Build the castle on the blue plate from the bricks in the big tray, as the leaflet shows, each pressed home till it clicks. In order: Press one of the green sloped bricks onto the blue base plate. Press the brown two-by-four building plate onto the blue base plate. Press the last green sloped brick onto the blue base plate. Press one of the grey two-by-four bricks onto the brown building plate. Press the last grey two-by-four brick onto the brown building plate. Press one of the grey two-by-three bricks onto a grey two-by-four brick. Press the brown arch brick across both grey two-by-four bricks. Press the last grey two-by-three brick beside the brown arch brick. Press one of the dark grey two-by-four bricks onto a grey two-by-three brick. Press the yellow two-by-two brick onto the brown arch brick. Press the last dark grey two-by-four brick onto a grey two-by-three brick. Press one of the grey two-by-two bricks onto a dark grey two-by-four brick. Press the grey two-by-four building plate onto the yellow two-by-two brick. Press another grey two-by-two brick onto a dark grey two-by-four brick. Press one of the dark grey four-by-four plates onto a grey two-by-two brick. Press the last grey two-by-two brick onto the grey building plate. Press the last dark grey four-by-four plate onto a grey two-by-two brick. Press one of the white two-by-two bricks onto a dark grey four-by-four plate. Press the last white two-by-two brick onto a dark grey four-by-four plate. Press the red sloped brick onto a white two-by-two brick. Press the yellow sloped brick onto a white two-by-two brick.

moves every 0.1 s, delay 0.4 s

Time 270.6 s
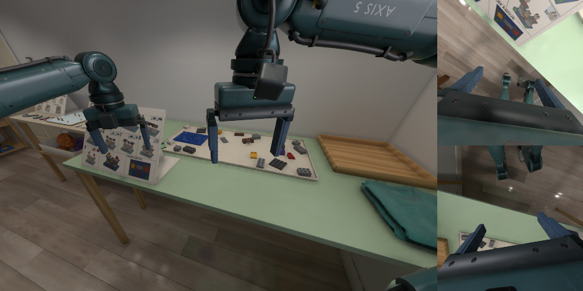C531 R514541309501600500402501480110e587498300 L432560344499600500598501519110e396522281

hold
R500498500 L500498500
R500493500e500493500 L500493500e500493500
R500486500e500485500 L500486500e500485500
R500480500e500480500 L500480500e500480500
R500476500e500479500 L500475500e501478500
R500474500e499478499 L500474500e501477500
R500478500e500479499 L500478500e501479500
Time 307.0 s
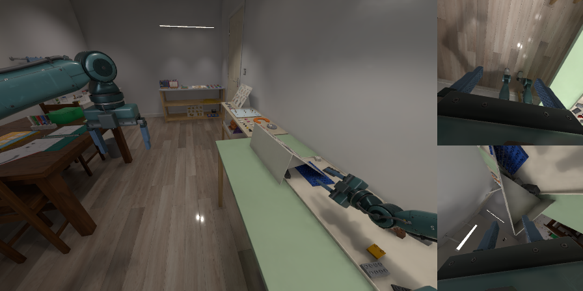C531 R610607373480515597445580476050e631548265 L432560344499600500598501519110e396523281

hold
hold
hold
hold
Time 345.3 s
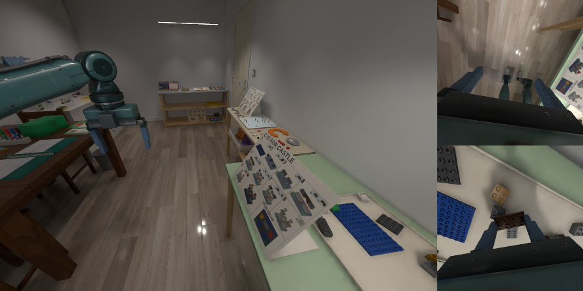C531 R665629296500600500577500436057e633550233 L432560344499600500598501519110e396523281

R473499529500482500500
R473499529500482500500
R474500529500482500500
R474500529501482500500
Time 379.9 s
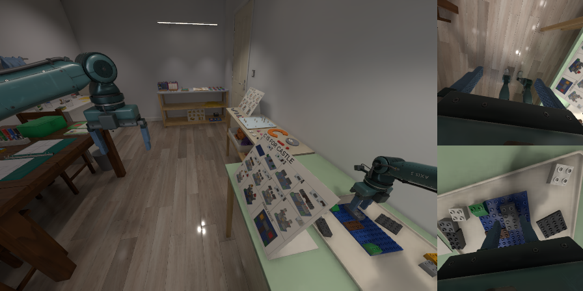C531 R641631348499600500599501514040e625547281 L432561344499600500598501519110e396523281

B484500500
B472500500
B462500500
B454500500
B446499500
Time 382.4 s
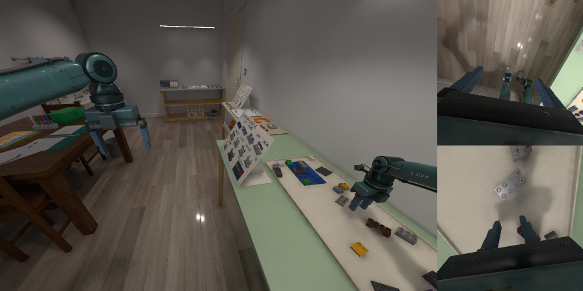C531 R641631348499600499599501514040e625547281 L432561344499600500598501519110e396523281

R505491483501506499500
R508489471500510500500
R510492461500513500500
R512497454500515500500
R513499451500516501500
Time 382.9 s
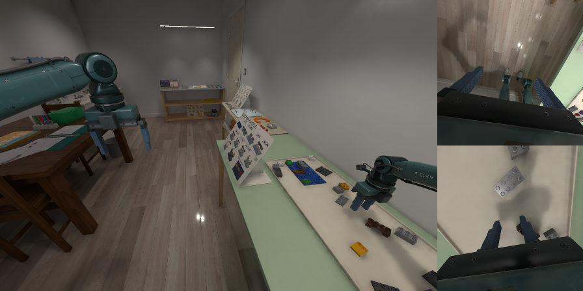C531 R641629346500600500599500512040e626547279 L432561344499600500598501519110e396523281

R513500452500515501500
R513501452500515500500e502505454
R513501452499516500500e499505455
R513501452499516501500e496502456
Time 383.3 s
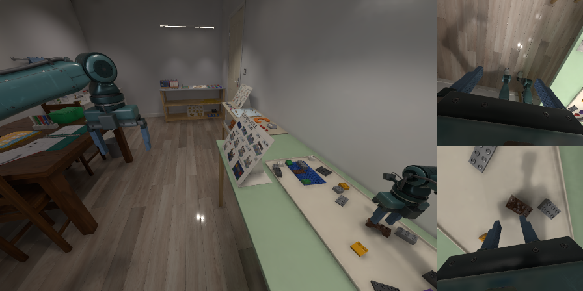C531 R647626326500600501599500488040e633547256 L432561344499600500598501519110e396523281

R513501452500515501500e494500459
R513501452500516500500e492498460
R513501452499516500500e490500463
R513500452499515500500
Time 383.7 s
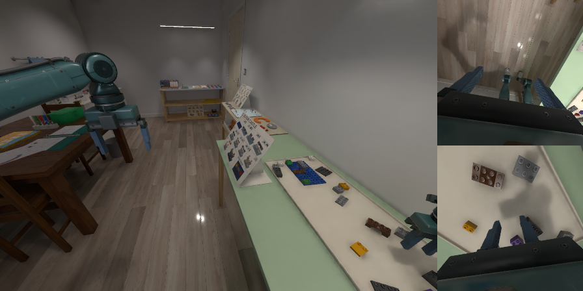C531 R653626304500600500593500464040e633548235 L432561344499600500598501519110e396523281

R513501452500515500500
R512503454500515500500e486499469
R511505457500514500500e487502474
R509509468500511500500e490502482
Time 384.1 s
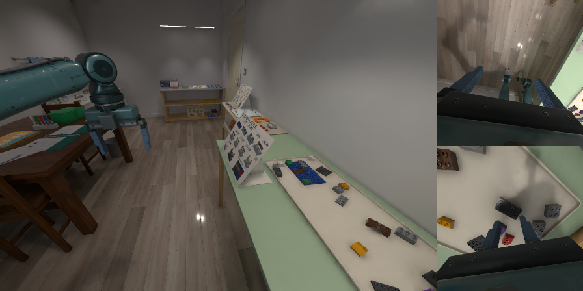C531 R659627285500600500583500445040e630548222 L432561344499600500598501519110e396523281

R506511479499507500500e496503493
R503511490499503500500
R501510498500501500500
hold
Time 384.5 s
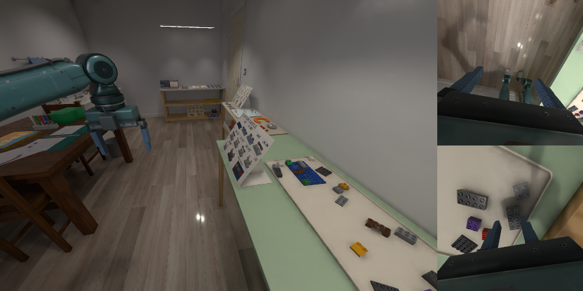C531 R664629266500600501569500428040e624548208 L432561344499600500598501519110e396523281

R500502501
hold
R500500500
hold
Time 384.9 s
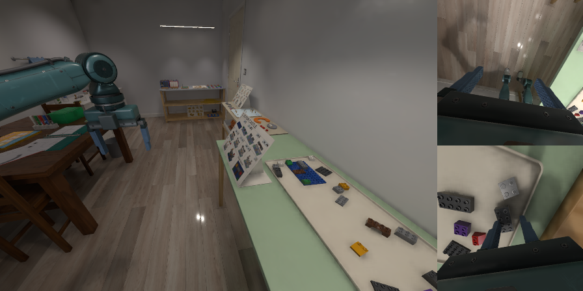C531 R665633262500600500566500425040e623549206 L432561344499600500598501519110e396523281

hold
hold
hold
R500500501
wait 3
R494503504500501500500
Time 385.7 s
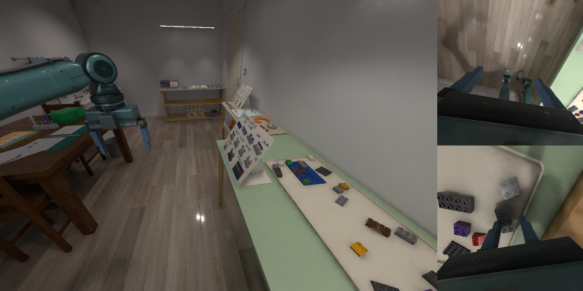C531 R665633262500600500566500425040e623549206 L432561344499600500598501519110e396523281

R490505507500502500500
R493502505
R498499501
R499502500
R500506499
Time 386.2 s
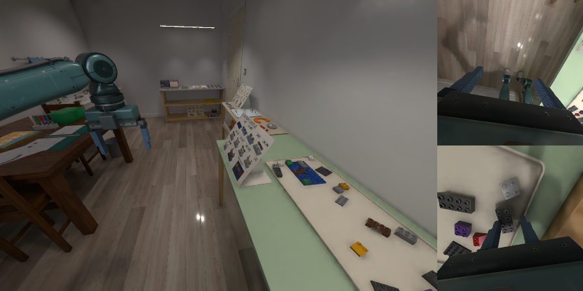C531 R664634263500600500565500424040e623549207 L432561344499600500598501519110e396523281

R500506500
R500503500
R500501500
hold
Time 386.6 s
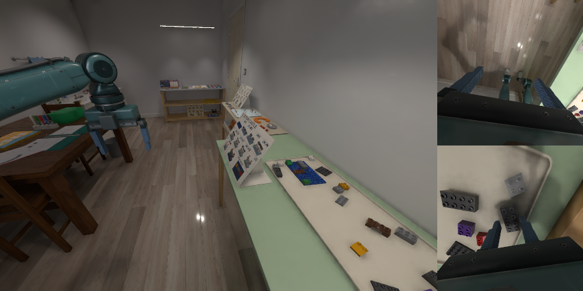C531 R662635264500600500565500424040e624549207 L432561344499600500598501519110e396523281

hold
R500500500500500500460
hold
hold
hold
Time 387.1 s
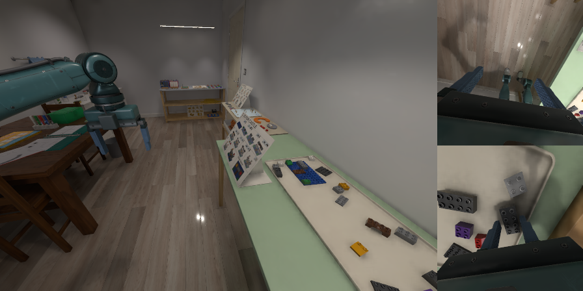C531 R662636264500600500565500424040e624550207 L432561344499600500598501519110e396523281

hold
hold
R500497500
R500492500
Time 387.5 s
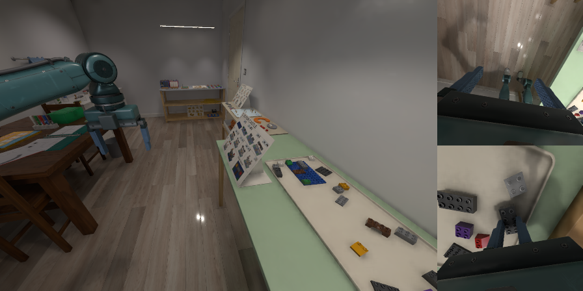C531 R662636264500600500565500424025e624550208 L432561344499600500598501519110e396523281

R500484500e498496496
R500475500e497493494
R500477500e498494496
R500489500e499496498
R500498500e500499500
hold
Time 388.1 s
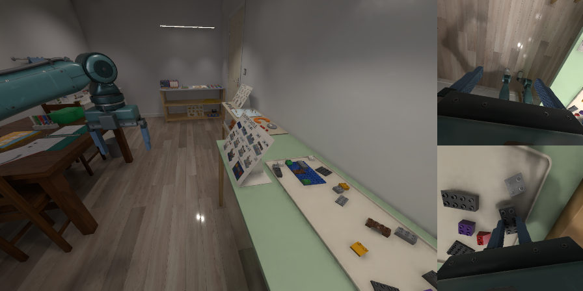C531 R662632264500600500565500424025e623549206 L432561344499600500598501519110e396523281

hold
B503500500
B511500500
B523500500
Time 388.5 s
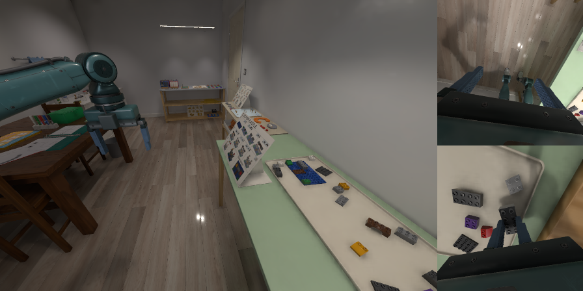C531 R662626264500600500565500424025e622546205 L432561344499600500598501519110e396523281

B535500501
B545500501
B552500501
B558500501
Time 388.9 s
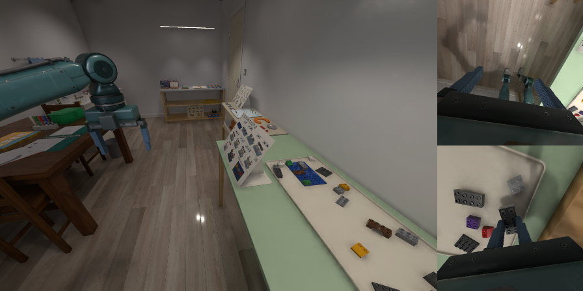C531 R662626264500600500565500424025e622547207 L432561345499600500598501519110e395523283

B562500501
B563500501
B563500501
B559500501
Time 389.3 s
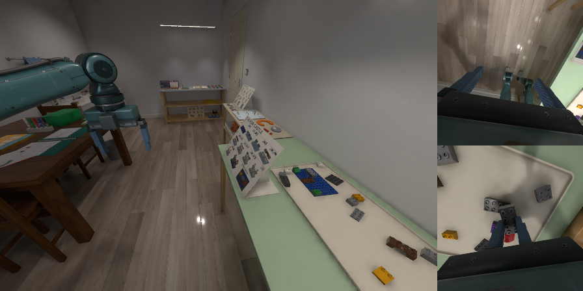C531 R662626264500600500565500424025e622547205 L432561344499600500598501519110e396523281

B552500501
B545500501
B536500500
B525500500
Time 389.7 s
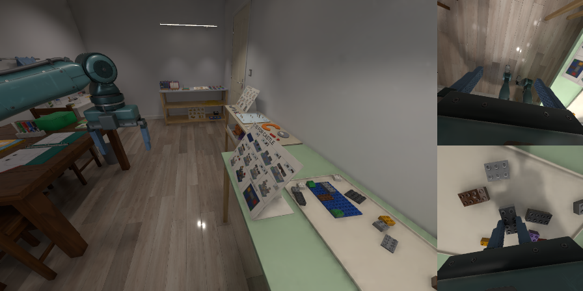C531 R662626264500600500565500424025e623547205 L432561344499600500598501519110e396523281

B514500500
hold
hold
hold
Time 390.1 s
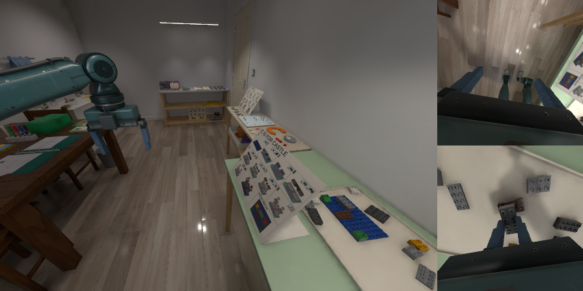C531 R662626264500600500565500424025e623547205 L432561344500600499598501519110e396523280

hold
hold
hold
hold
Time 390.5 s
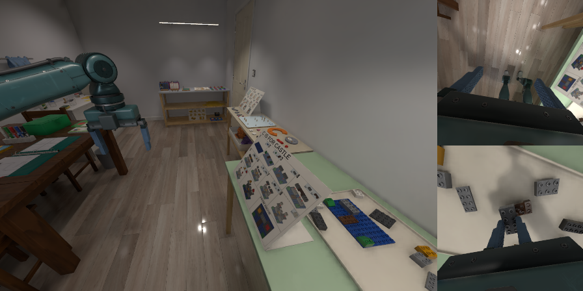C531 R662626264500600500565500424025e622547205 L432561344499600500598501519110e396523281

R500497502500499500500
R498494505500497500500
R495492516500493500500
R492490528500488500500
R489493537500485500500e512502523
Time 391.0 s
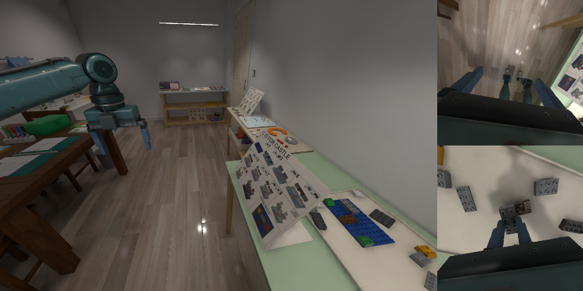C531 R662626264500600500565500424025e622547205 L432561344499600500598501519110e396523281

R488498541500483500500e513504527
R488501543500482500500e513502530
R488502542500483500500e512501532
R488502542500483500500e510502532
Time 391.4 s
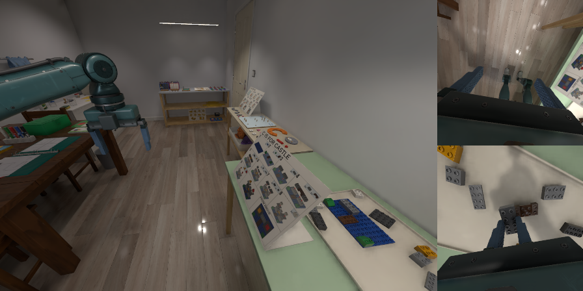C531 R660623271500600500573500431025e625545209 L432561344499600500598501519110e396523281

R488502542500482500500e509503535
R488502542500483500500
R488502542501483500500
R488502541501482500500
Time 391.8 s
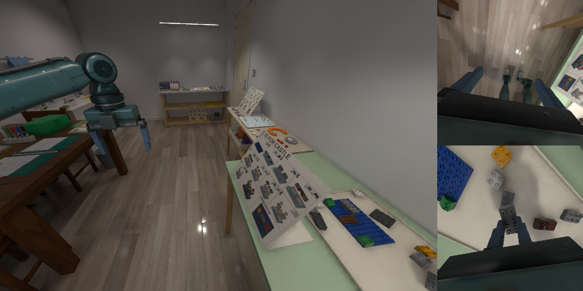C531 R655622290500600500588500453025e630546222 L432561344499600500598501519110e396523281

R488503541500482500500
R488505542500483500500
R489506539500484500500
R492509530501487499500
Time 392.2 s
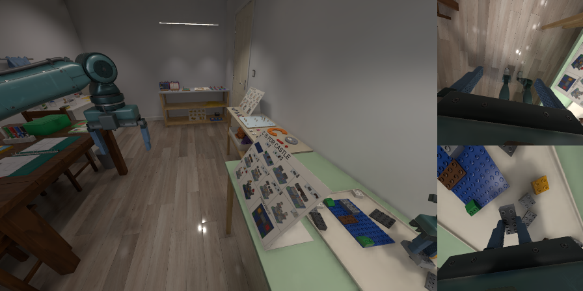C531 R649624308500600500598500478025e633547238 L432561344499600500598501519110e396523281

R495512520501492499500
R497511509500496500500
R499509502
R500505500
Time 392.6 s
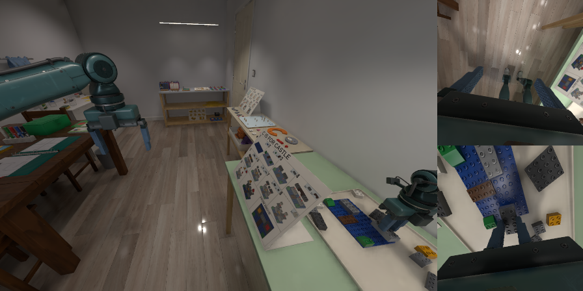C531 R644626326499600499600501505025e633546256 L432561344499600500598501519110e396523281

R501502500
hold
hold
hold
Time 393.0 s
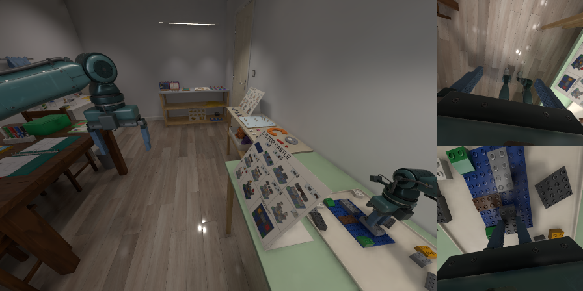C531 R642631332500600500599500513025e632546263 L432561344499600500598501519110e396523281

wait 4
R500500499
hold
hold
hold
R503503498
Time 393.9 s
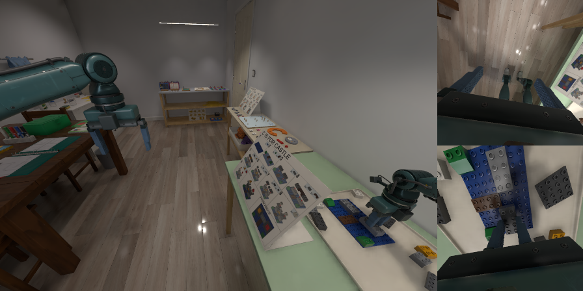C531 R642631332500600500599500513025e632547263 L432561344499600500598501519110e396523281

R505505497500499501500
R504505498
R501504499
R500504500
R500503500
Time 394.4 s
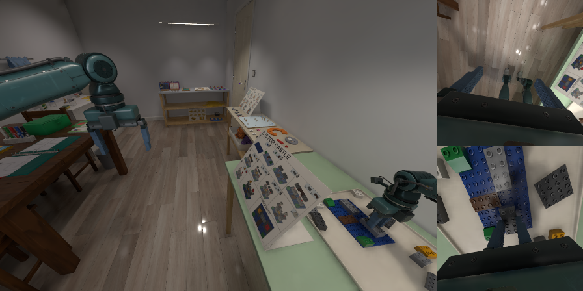C531 R643632331500600500599500513025e632547263 L432561344499600500598501519110e396523281

hold
hold
hold
hold
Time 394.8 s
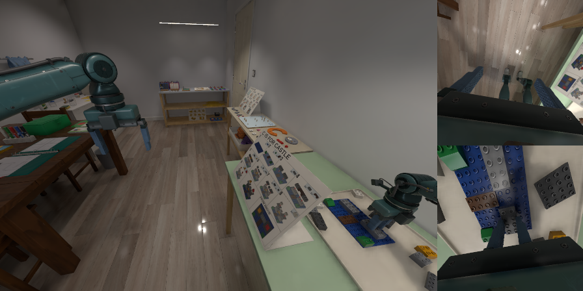C531 R644634331499600500599501514025e632547264 L432561344499600500598501519110e396523281

hold
R500501501
R500502502
R500506502
R500509500
R500513500
R500515500
R500512500
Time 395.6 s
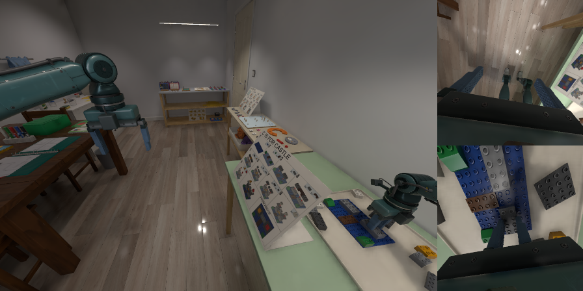C531 R644634331499600500599501514025e632547264 L432561344499600500598501519110e396523281

R500511500
R500506500
R500501500
R500500500
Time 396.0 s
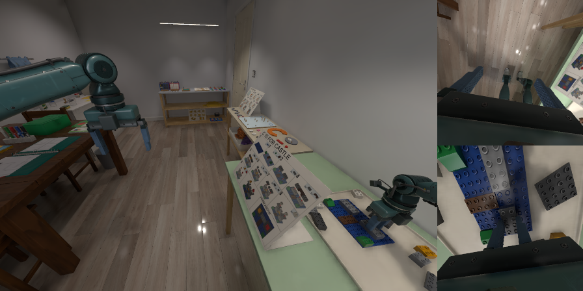C531 R644635332499600500599501514025e632547266 L432561345500600500598500519110e397523281

hold
hold
hold
R499500500500500500521
